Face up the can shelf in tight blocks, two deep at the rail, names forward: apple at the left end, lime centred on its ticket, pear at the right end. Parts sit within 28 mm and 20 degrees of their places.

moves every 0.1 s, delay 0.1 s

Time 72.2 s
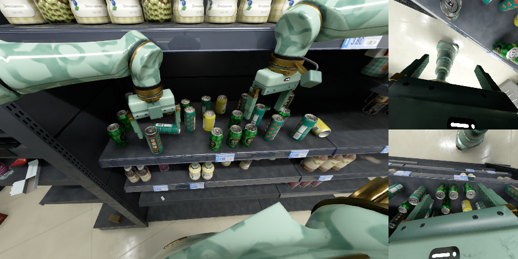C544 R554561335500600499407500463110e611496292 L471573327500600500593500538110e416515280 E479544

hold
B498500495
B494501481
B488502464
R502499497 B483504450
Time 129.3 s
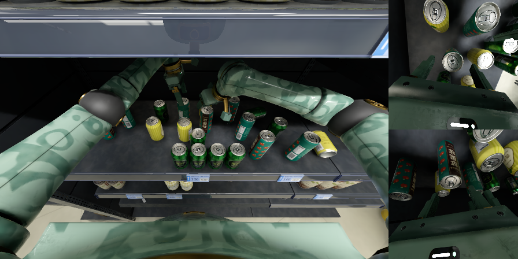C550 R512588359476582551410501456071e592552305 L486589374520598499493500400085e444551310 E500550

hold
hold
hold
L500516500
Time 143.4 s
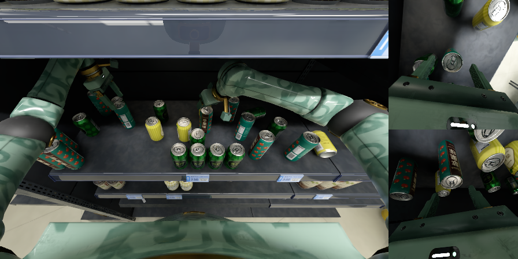C550 R512588359476582551410501456071e592552305 L414590366521598502511500401084e400559296 E500550

hold
L500502499
L500516500e505512498
L500530500
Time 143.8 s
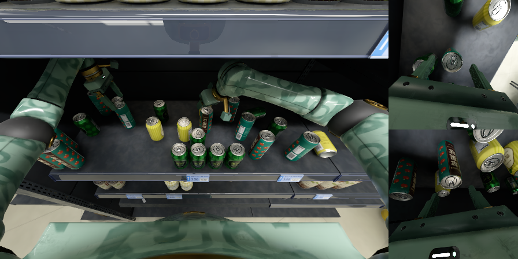C550 R512588359476582551410501456071e593552305 L413593366521598502511500401084e401562296 E500550

L500532499
L499525499
L500516499
L501509500500500500460
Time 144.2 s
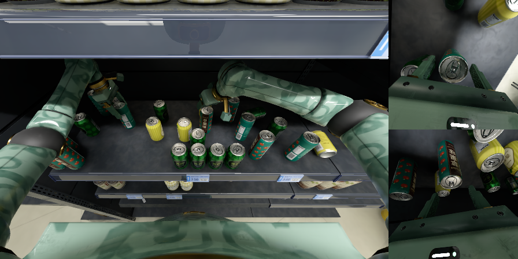C550 R512588359476582551410501456071e593552305 L413604366521598502511500401084e403568294 E500550

L501503500500500500460
L500500499500500500460
L499499499500500500460
L499498499500499500490
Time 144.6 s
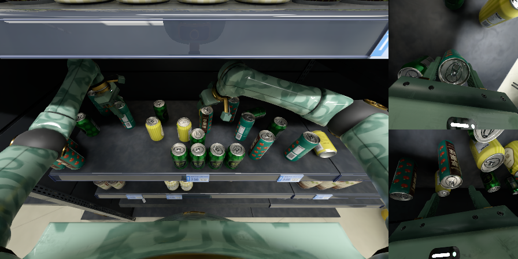C550 R512588359476582551410501456071e593552305 L413605366521598502511500401057e403568294 E500550

L497490497500498501490
L495481494500495501490
L489483488501487500500
L482491482500479499500
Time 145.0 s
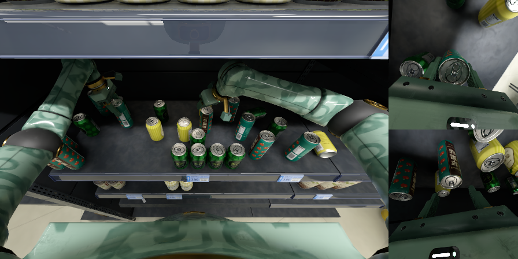C550 R512588359475582551410501456071e592552305 L411600363519598505521501402057e398567291 E500550

L478496479500471499500
L477498478500465500500e472507470
L479498479500462500500e474504471
L481498480500462499500e476500472
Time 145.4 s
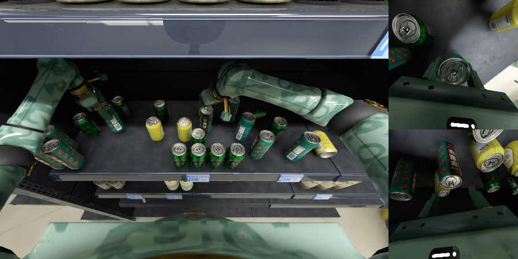C550 R512588359475582551410501456071e593552305 L400599353514598516571501430057e386570279 E500550

L482498481500462499500e478497474
L482499482499462500500e481495476
L481499482499462500500e482492478
L481498482500462499500e483491478
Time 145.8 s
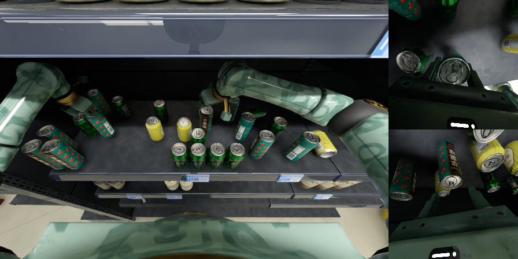C550 R512588359475582551410501456071e593552305 L393599346505598520597500474057e377568267 E500550

L481499481500462500500
L481498480500461500500
L480498480500462500500
L479499479500463500500
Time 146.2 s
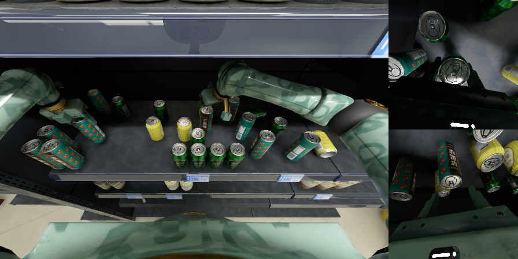C550 R512588359475582551410501456071e593552305 L384599338493598520595500532057e371562258 E500550

L478499477500465500500
L479499478500470499500
L484501483500480499500
L490503489500490500500
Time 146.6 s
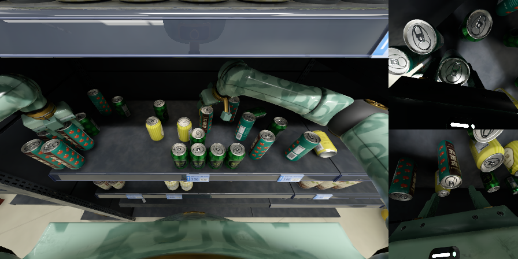C550 R512588359476582551410501456071e593552305 L375600329486598516571499571057e366554251 E500550

L496502495499496501500e500502497
L499500499
hold
hold
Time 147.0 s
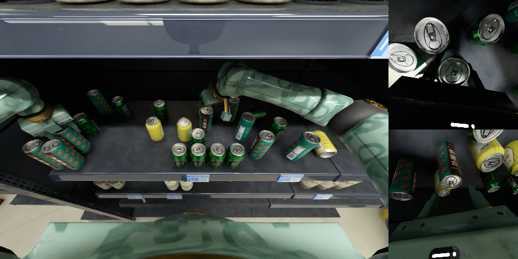C550 R512588359476582551410501456071e593552305 L374601328485598514569500572057e366555250 E500550

L500503499
L499508498
L499508498
L499505499
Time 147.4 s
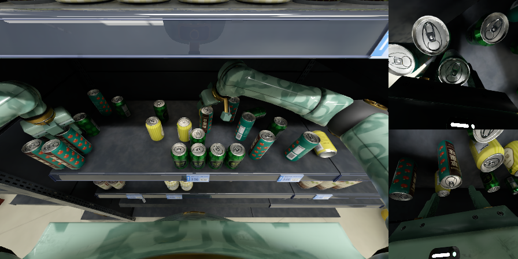C550 R512588359476582551410501456071e593552305 L374604328485598514569500572057e366556249 E500550

L500502499
L501501499501500500514
hold
L500500499
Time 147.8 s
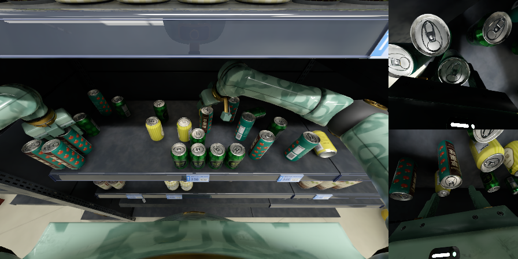C550 R512588359476582551410501456071e593552305 L374605328484598515569500572071e366556249 E500550

hold
L500497500
L500481499
L500464499
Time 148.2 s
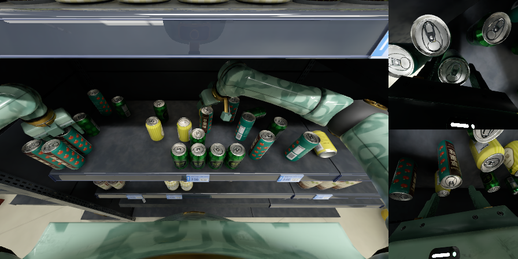C550 R512588359476582551410501456071e593552305 L374602327485598515569500572071e366554249 E500550

L501461499
L501466499
L500480500
hold
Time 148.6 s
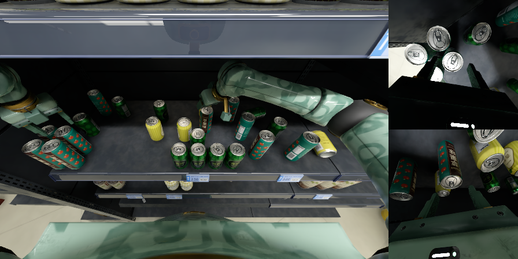C550 R512588359476582551410501456071e593552305 L374588327485598515569500572071e365550250 E500550

hold
hold
L502501513502507498503
L504502528505515496505
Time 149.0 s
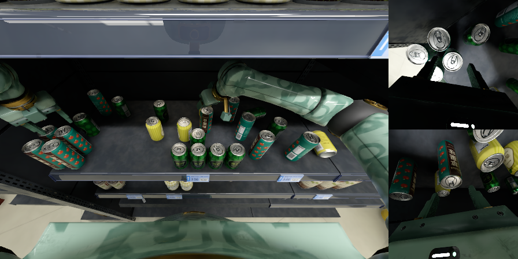C550 R512588360476582551410501456071e593552306 L374588332488598518575497567076e366552252 E500550

L503498539507522497500
L501493545509526499503e517525527
L499495544509530503500
L498499539508532507503
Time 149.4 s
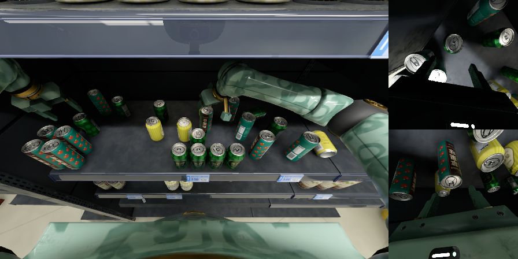C550 R512588359476582551410501456071e593552305 L374587350498595532595492530082e373561264 E500550

L496500531505533510500
L496500523501534512503
L496498515498534512500
L496496509495533511500
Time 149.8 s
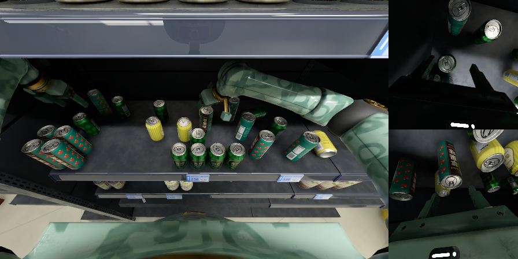C550 R512588359476582551410501456071e593552305 L372587359500595531597507479085e379563274 E500550

L496497502492533510500
L497500497491533509504
L497507494490531508500
L497514492490530506500
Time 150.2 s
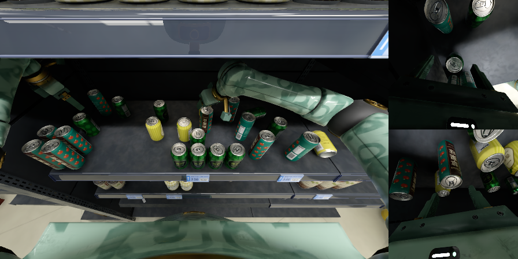C550 R512588359476582551410501456071e593552305 L371588358500598519578512438089e383559281 E500550

L497521491490530504500
L496525490489530504503
L497518491491525503500
L498509493494518501500
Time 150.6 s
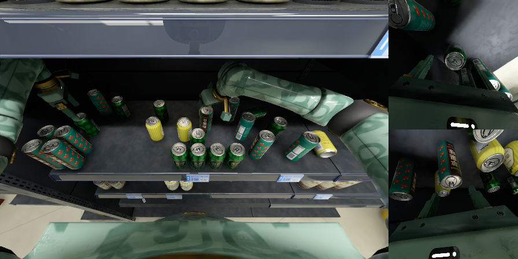C550 R512588359476582551410501456071e593552305 L370597354500600503543503410092e386560284 E500550

L499502496497509500500
hold
hold
hold
L500516499500505500500
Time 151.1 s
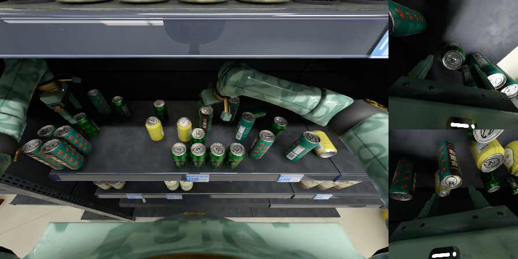C550 R512588359476582551410501456071e593552305 L369598354500600500536500407092e386559285 E500550

L500531499500509500500
L500531500500506500500
L500524500
L500516499
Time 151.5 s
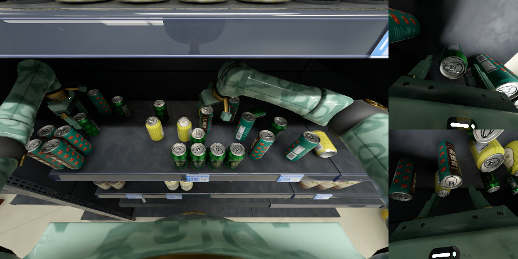C550 R512588359476582551410501456071e593552305 L369609354500600500528500404092e388564284 E500550

L501508499501500501460
L501503500500500501460
L500500500500500500460
L500499500500500500490
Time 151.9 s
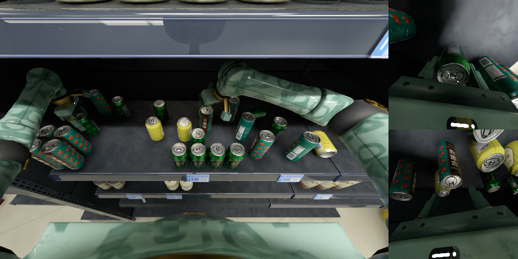C550 R512588359476582551410501456071e593552305 L369613354500600500528500404065e388565284 E500550

L501498499500500500490
L504490498500500500490
L509482495501499500500
L522484490501498500500
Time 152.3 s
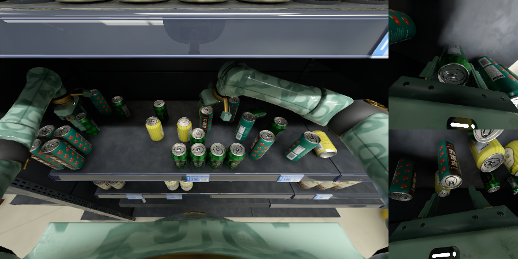C550 R512588359476582551410501456071e593552305 L371610353500600500528500404065e387566282 E500550

L535490484500496500500
L546495480499494499500e493512483
L553498477499493499500
L556499475499492499500
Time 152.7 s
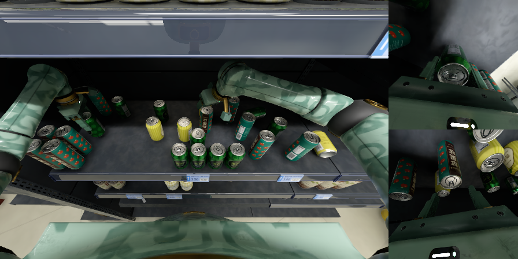C550 R512588359476582551410501456071e593552305 L390607345499600501536501407065e383570275 E500550

L556499475499490499500
L556498475500489499500
L557498475500490499500e501500501
L556499475499489499500e505501506
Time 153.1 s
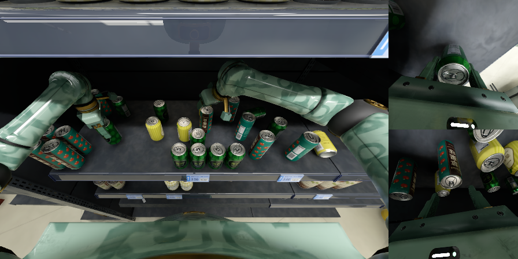C550 R512588359476582551410501456071e593552305 L412607336499600501548501412065e382570273 E500550

L557499475499489499500e508500511
L557498475500490500500e511500515
L556498475500490500500
L556499475499490499500
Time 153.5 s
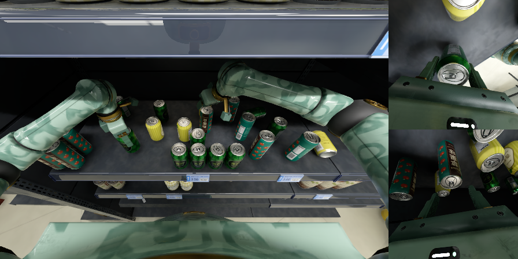C550 R512588359476582551410501456071e593552305 L437607326499600501561501421065e386570279 E500550

L555499475499491499500
L552498477500493499500e526502522
L545498480500495499500
L532501485500497499500
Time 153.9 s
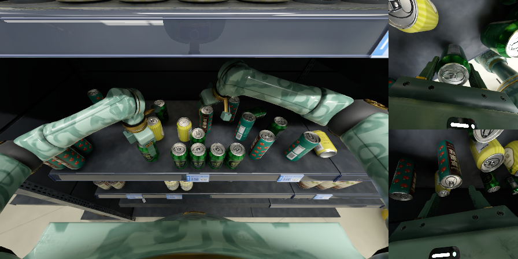C550 R512588359476582551410501456071e593552305 L460608316500600500571500429065e397570289 E500550

L518504491
L507503496
hold
L500499499
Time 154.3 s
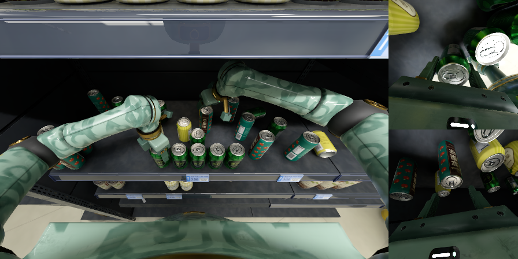C550 R512588359476582551410501456071e593552305 L467609313500600500572500430065e400571290 E500550

hold
R501499498500498500500 L501499499
R501500491498490499500 L501504500
R501500483496481497500 L502508500
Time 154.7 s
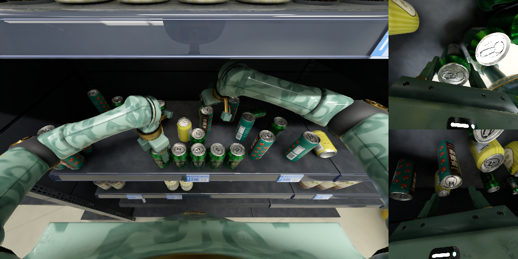C550 R512588359474583550412501453071e594552304 L467610313500600500572500430065e400572290 E500550

R501500479495473496500 L502507499
R502500478494467495500 L502504499
R502501479494464493500 L501502499
R502501480495463492503 L500501500500499500513
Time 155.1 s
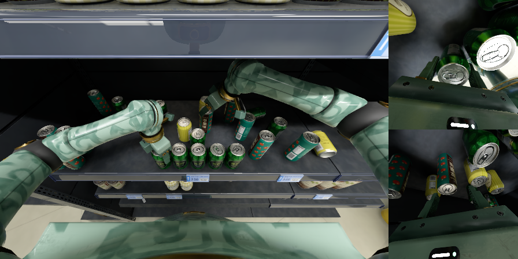C550 R513589350463588529440501420071e598551303 L467613313500600500572500430065e401574289 E500550

R502501481496463492500
R503500482497464492505 L500500499500500500500
R505500483499464491500
R505500484500464491506
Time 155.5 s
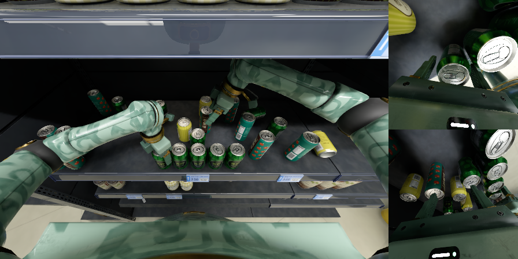C550 R515589342465594503492500400079e595549305 L468613313500600500572500431078e401574289 E500550

R505500484501464491500
R505500485502464491504 L500498500
R506501486504464491500 L500486500
R506500486505464492500 L500471499500500500511e498479512
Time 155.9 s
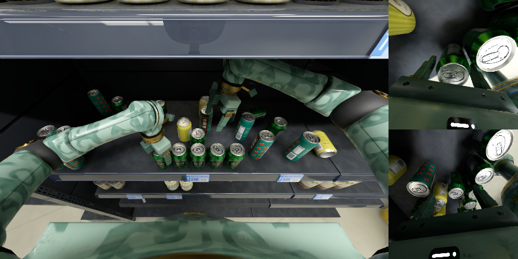C550 R517589335481598489546499411089e590546307 L468612313500600500572500431078e401572291 E500550

R506500486505464493500 L500458499e498468516
R506500485506465494500 L500453500e499460517
R506500484507465495500 L500460500e500465513
R505500484507467496500 L500471499
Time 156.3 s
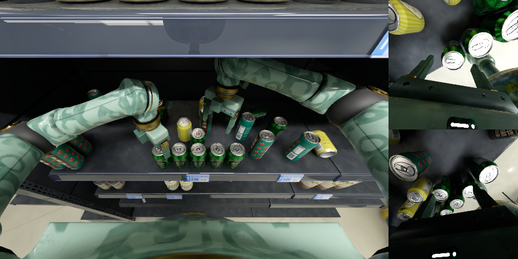C550 R520589328497600493590499456089e589546308 L468592313500600501572500431089e400557297 E500550

R504500485506474497500 L500485499
R503499488504482498500
R502500493502490499500
hold
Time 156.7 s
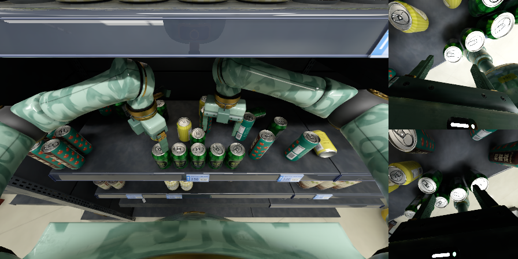C550 R522589323501600500599499484089e590547307 L468588313500600500572500431089e400553298 E500550

hold
hold
hold
L500499499 B500494500
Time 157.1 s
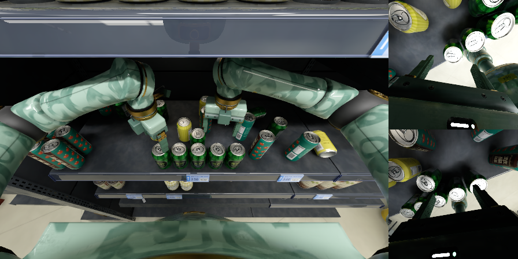C550 R522589323501600500599499484089e590547307 L468588313500600500572500431089e400553298 E500550

B500483500
B499473500
B499465500
B499459500
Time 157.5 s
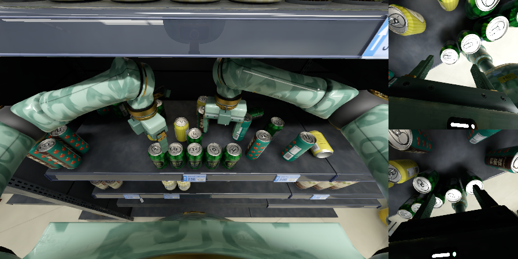C550 R522589323502600500599498484089e594547307 L468588313501600500572500431089e403553298 E500550

B499457500
B498459499
B499463499
R498499499 B499471500
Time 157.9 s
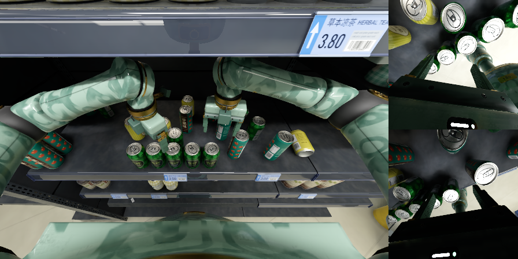C550 R522589323501600500599499484089e590547307 L468588313500600500572500431089e399553298 E500550

B499482500
B500493500
hold
hold
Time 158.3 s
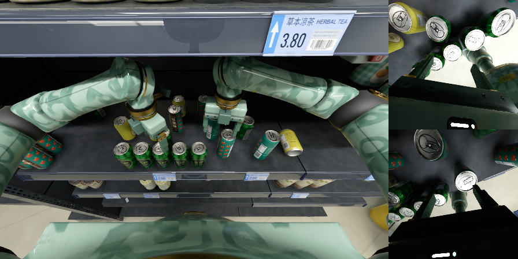C550 R522589323501600500599499484089e590547307 L468588313500600500572500431089e399553298 E500550

L498500500
hold
hold
hold
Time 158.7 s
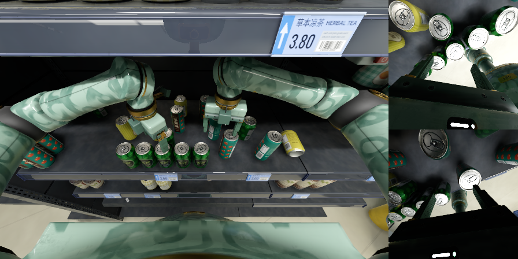C550 R522589323501600500599499484089e590547307 L468588313500600500572500431089e399553298 E500550

hold
hold
R500500481 L513500503
R501500462 L530499507
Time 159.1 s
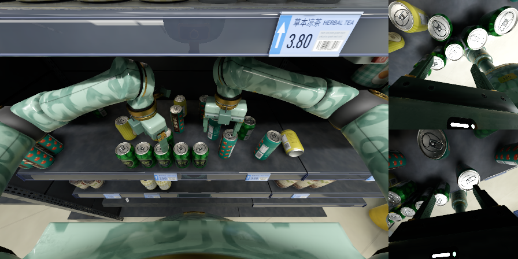C550 R522589320501600500599498484089e592547307 L470588314500600500572500431089e403553299 E500550

R503499448 L541499515503498497500
R502499442 L543499525506495494500e535514511
R500500450 L539499536510493492500e534522506
R499500463 L535499544513491489497
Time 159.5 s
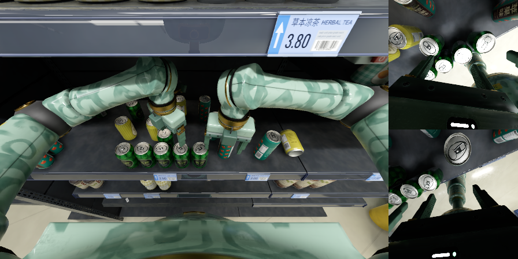C550 R522589298501600501599499484089e593543307 L487588325506599508577501436089e416558305 E500550

R499499480 L531499549514490488500
L528499552516490488500
R500500499 L526498554517489489500
L524498554516489490500e529521495
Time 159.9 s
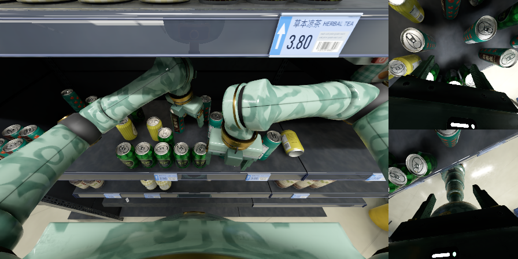C550 R523589293501600500599499484089e593542307 L498588345518594528584500446086e429568304 E500550

L522498555515490491500
L520497554514492493497
L517497549511495495500
L514499542507497497500
